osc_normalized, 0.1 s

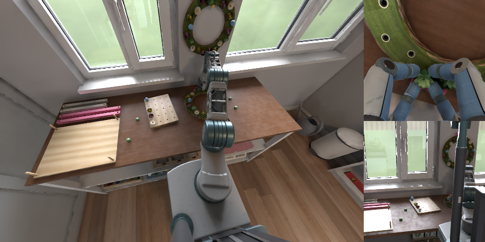R 756 -196 823, 9 -1 -100, 42 91 3, 26, tips 0 -23 156, 22 0 156, 0 22 157, -23 0 156. Base. Camera 7 149 1490, 56 -12 -82, -21 -98 0

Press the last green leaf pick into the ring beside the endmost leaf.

[0.001, 0.000, 0.033, 0.000, 0.000, 0.000, 0.86, 0.000, 0.000, 0.000, 0.000, 0.000, 0.000, 0.000, 0.000, 0.000, 0.000, 0.000, 0.000, 0.000, 0.000, 0.000]
